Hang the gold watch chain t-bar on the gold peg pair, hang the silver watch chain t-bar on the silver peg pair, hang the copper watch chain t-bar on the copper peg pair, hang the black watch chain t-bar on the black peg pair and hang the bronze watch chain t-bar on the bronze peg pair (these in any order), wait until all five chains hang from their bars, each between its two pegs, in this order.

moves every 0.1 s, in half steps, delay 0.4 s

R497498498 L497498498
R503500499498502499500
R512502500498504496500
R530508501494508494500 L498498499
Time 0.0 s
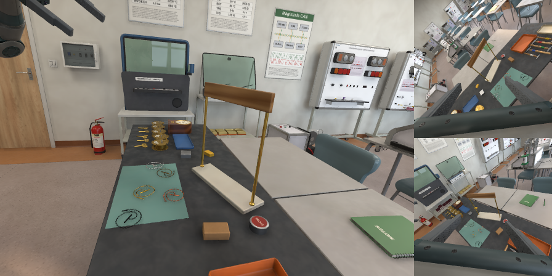C519 R484467310529554579571543444128e451377320 L409474420581559506475543414128e303486458

R550512502491512492495
R574520504487518490500
R594526506483524485496
R611534509479530481500
R622538513474534478496
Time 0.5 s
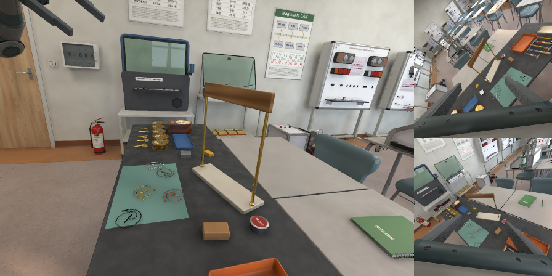C519 R485468311531554578571542443128e452378322 L409474420581559506475543414128e303486458

R625542515473538475500
R624542517471540474496e499590636
R616542519472540472500e491600638
R608542521472538469496e481610639
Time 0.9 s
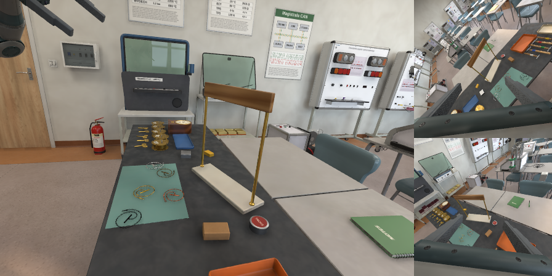C519 R498472312542558570566533432119e455383331 L409474420581559506475543414128e303486458

R600542524473536468500e473626642
R592542528474534466496e464638641
R581542531475532464500e455648636
R572542535476530463497e446656628
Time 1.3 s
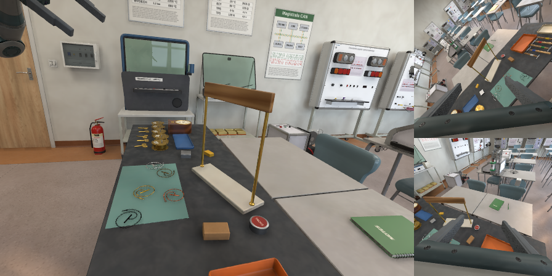C519 R518478314561561550555514417111e456396350 L409474420581559506475543414128e303486458

R558540536477526464500
R546538536481520466497
R533532535484516468500
R523528528487512471500e445644565
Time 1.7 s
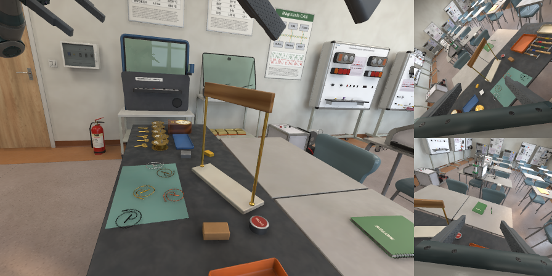C519 R533485319578555529539493408103e453414371 L409474420581559506475543414128e303486458

R517522522488508477500e448678558
R512516512491506481500e453718544 Le498502499
R509512512493504484500e451756529
R506512517495502485497e450772503
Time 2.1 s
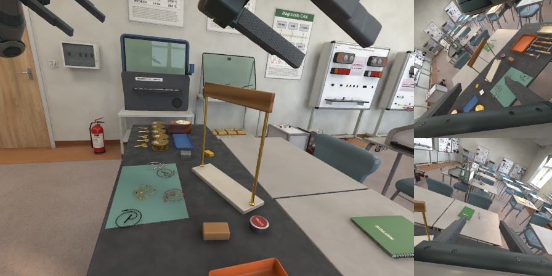C519 R542491324590542514526477406097e445437386 L409474420581559506475543414128e303486458

R503510518495500488500e455778474
R501512522495498488500e459772444
R501512519495498488500e466764415
R502514520495498485500e469754387
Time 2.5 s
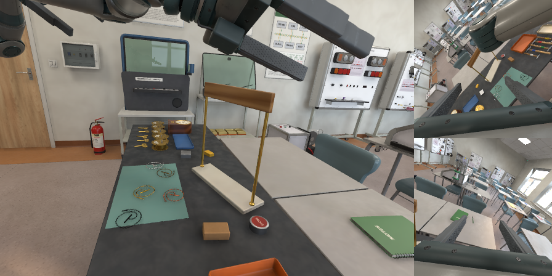C519 R544494327594533508518469407097e438466394 L409474420581559506475543414128e303486458

R499516525495498485496e471744360
R498520531494496483500e467726339
R497524537492494479500e465706322
R493528544491490476500e464684308
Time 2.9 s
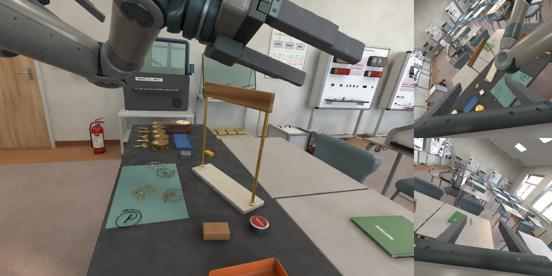C519 R545496330596528507516465408094e433506388 L409474420581559506475543414128e303486458

R488532553489486475500e462660299
R481536561490480473500e467638286
R475540571489474475500e475616274
R467544576489468475500e492594257
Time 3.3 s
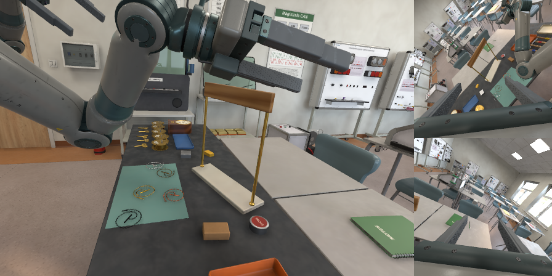C519 R545499334598521506514461409090e428541367 L409474420581559506475543414128e303486458

R460546581489462480500e515568245
R453548581491458483500e545538232
R449548579491454488500e575504229
R447546578492452493500e604466234
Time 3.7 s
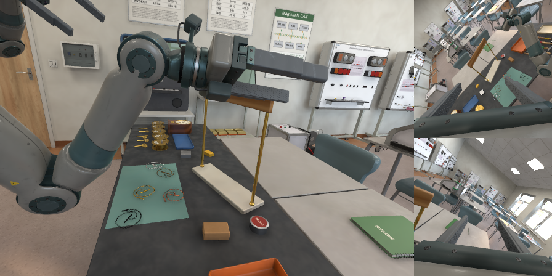C519 R543504343599509513516454413090e423564337 L409474420581559506475543414128e303486458

R447544575492452498500e628432250
R444542572493450500500e644398274
R443542569492450502500e651374301
R443540566493448505500e655354331
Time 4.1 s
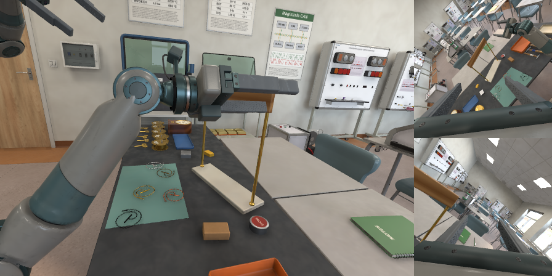C519 R537511355595501531527448419090e426572298 L409474420581559506475543414128e303486458

R441538565491448507500e650342363
R438538563492448509500e640338395
R436536562492446509500e628340424
R435536559491446511500e614348448
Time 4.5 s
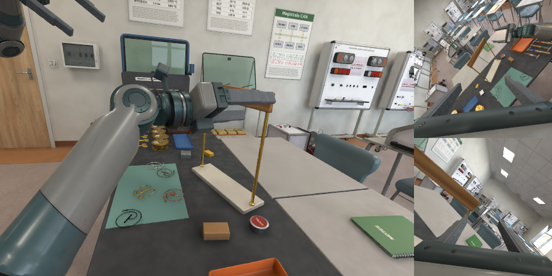C519 R529518366585501553545445430090e445561263 L409474420581559506475543414128e303486458

R435534559491444511500e603356470
R434534557493446512500e595366488
R433534556493446512500e586378504
R432534553495446513500e578392518
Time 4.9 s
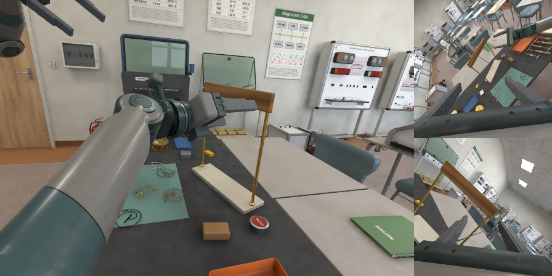C519 R520525376567507574564445446090e465539244 L409474420581559506475543414128e303486458

R432534553493444512500e567408528
R431534550492444514500e558426539
R432534548492446514500e550446545
R431534547492446514500e543466553
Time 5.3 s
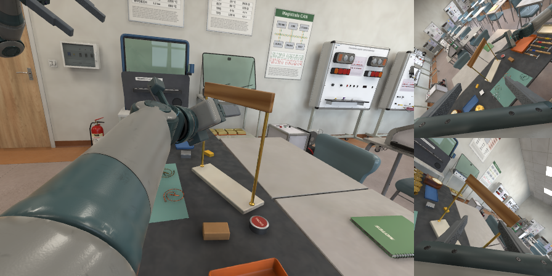C519 R511531386544513589579448469090e479519240 L409474420581559506475543414128e303486458

R431534547493446512500e536484561
R428534548491446511500e530502568
R427536550491446511500e523522576
R424540551488446512500e518536585
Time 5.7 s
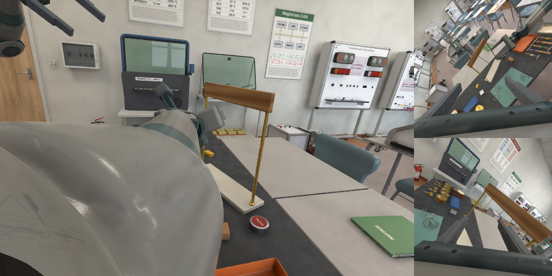C519 R501536394516518597588453494090e489507245 L409474420581559506475543414128e302486458

R424544551487446511500e514544594
R422546554485446510500e513544605
R421548556483448506500e512542618
R420552557479450504500
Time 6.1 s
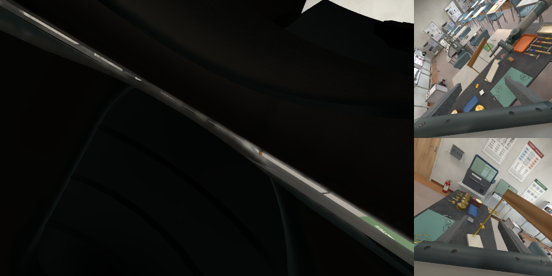C519 R491542402487521597589460521090e493506254 L409474420581559506475543414128e303486458

R422554558475452499500
R425558561471456494500
R431560559468460488500
R438562559466466483500
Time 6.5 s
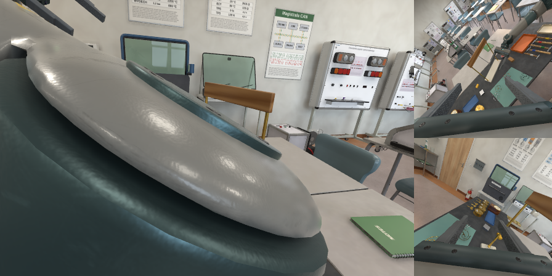C519 R479549410459526588581467548090e495513268 L409474420581559506475543414128e303486458

R446562557462472478500
R454560554461476472500
R462558549458480469500
R471556546459482467500
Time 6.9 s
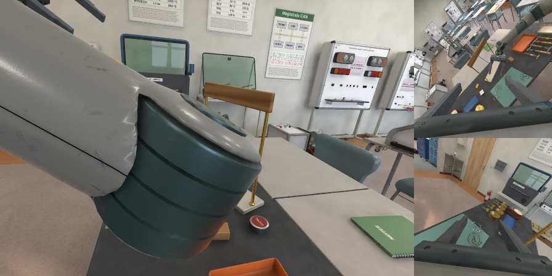C519 R468558419440537571567474570090e496517289 L409474420581559506475543414128e303486458

R480554542459486467500
R488550537462488466500
R493544531464490467500
R498534524470492473500
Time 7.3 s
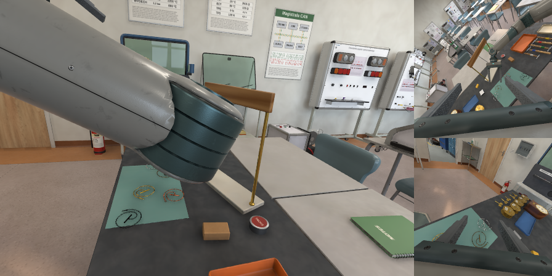C519 R460568428436557552553483583090e496515309 L409474420581559506475543414128e303486458

R499526518474494478500
R499518513481496484500e478478566
R498512508486496487500
hold
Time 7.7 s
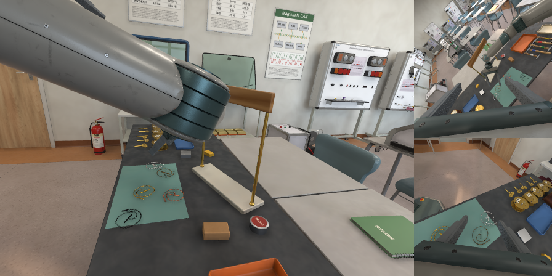C519 R458577434444576534544493589090e494510327 L409474420581559506475543414128e303486458

hold
hold
hold
hold
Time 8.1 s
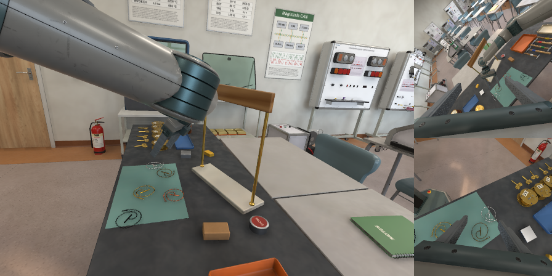C519 R458580437451584523541499591090e491506338 L409474420581559506475543414128e303486458

hold
R497496498
hold
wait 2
R498500496500500500497
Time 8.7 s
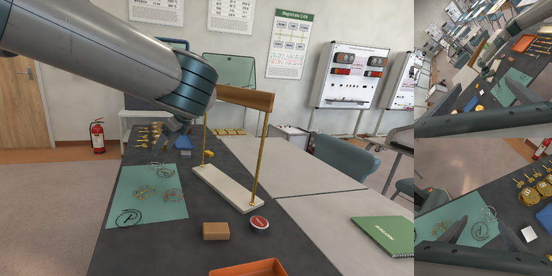C519 R458581437453585521540500591090e490506339 L409474420581559506475543414128e303486458

R498506496500500500483
R498520496500498500500
R499536497500498500478
R499554497500496500500
R498566496500494500486
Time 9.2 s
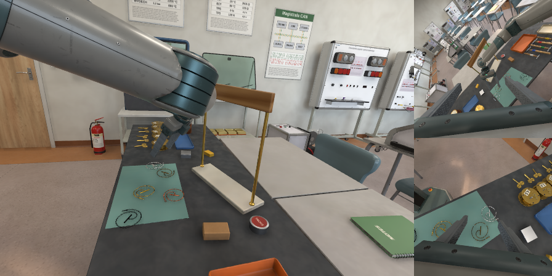C519 R458581437453585521540500591087e490506339 L409474420581559506475543414128e303486458

R499570495
R499562495500496500497
R499544495
R498528496
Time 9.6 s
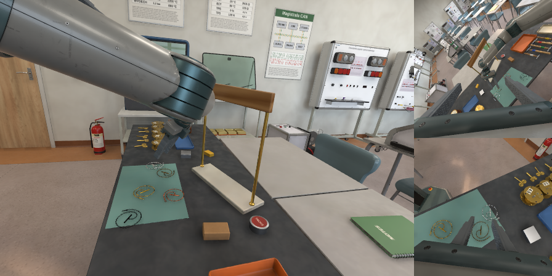C519 R458585437452585520540500592051e489508340 L409474420581559506475543414128e303486458

hold
hold
hold
hold
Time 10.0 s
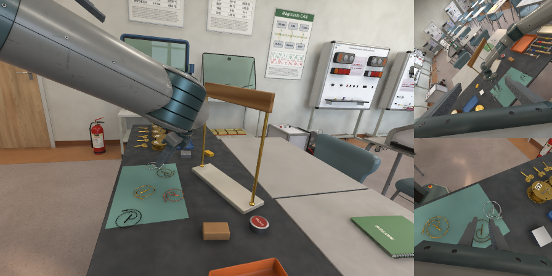C519 R458595437451585519537501593034e485513342 L409474420581559506475543414128e303486458

R499500497500498500478
R499502497
R501506498501496498500
R500510500
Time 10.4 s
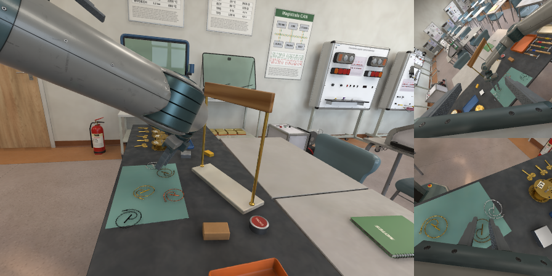C519 R458597436451585519537500593034e484514342 L409474420581559506475543414128e303486458

R500512500501496498500
R498512499
R499512497
R499512497
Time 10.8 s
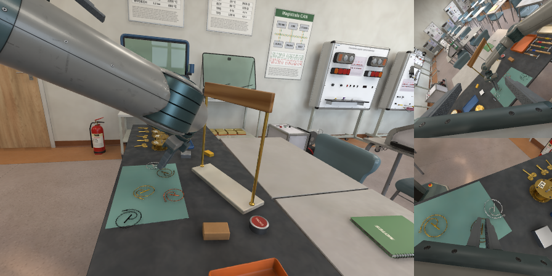C519 R458598436451585519536500593012e484514342 L409474420581559506475543414128e303486458

R499512497
R498512499
R498514499
R498514499
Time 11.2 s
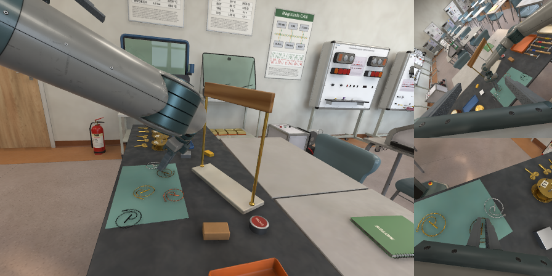C519 R458600437451585518535500594012e483515343 L409474420581559506475543414128e303486458

R498514499
R498514499
R498498499
hold
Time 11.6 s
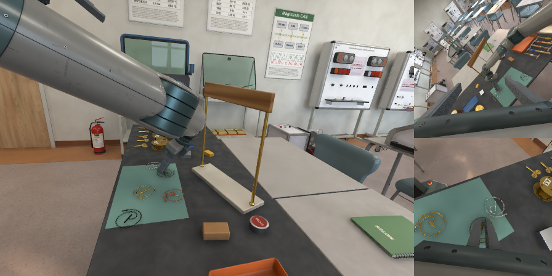C519 R458603436451586518535500594012e482517344 L409474420581559506475543414128e303486458

hold
hold
hold
hold
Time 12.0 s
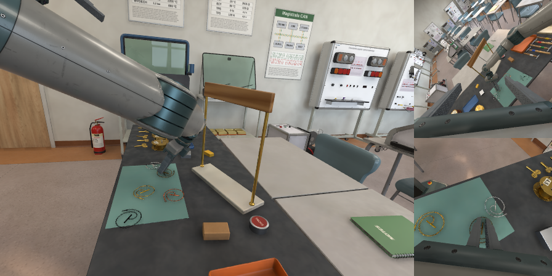C519 R458603437451585518535500594012e481517344 L409474420581559506475544414128e303486458

R498498499500500500488
hold
R498498499
hold
